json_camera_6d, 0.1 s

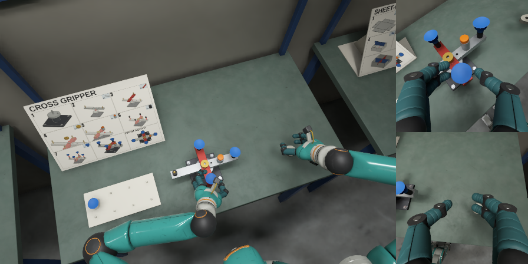R 324 36 1016, -27 -19 94, 91 -38 18, 36, tips 0 -27 146, 12 26 146, -12 26 147. L 47 164 1006, 14 -37 92, 90 43 4, 46, tips 0 32 145, 12 -30 146, -12 -31 146. Base. Camera 1108, 1 -41 -91
{"right": {"position": [0.324, 0.036, 1.016], "rotation": [-0.329, -0.903, -0.275, 0.905, -0.384, 0.180], "gripper": 0.036, "thumb": [0.000, -0.027, 0.146], "index": [0.012, 0.026, 0.146], "middle": [-0.012, 0.026, 0.147]}, "left": {"position": [0.047, 0.164, 1.006], "rotation": [0.414, -0.822, -0.391, 0.900, 0.434, 0.041], "gripper": 0.046, "thumb": [0.000, 0.032, 0.145], "index": [0.012, -0.030, 0.146], "middle": [-0.012, -0.031, 0.146]}, "base": [0.000, 0.000, 0.000]}

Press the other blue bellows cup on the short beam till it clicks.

{"right": {"position": [0.324, 0.037, 1.016], "rotation": [-0.329, -0.903, -0.275, 0.905, -0.384, 0.180], "gripper": 0.037, "thumb": [0.000, -0.027, 0.146], "index": [0.012, 0.026, 0.146], "middle": [-0.012, 0.026, 0.147]}, "left": {"position": [0.048, 0.158, 0.993], "rotation": [0.414, -0.822, -0.391, 0.900, 0.434, 0.040], "gripper": 0.045, "thumb": [0.000, 0.032, 0.145], "index": [0.012, -0.031, 0.146], "middle": [-0.012, -0.031, 0.146]}, "base": [0.000, 0.000, 0.000]}
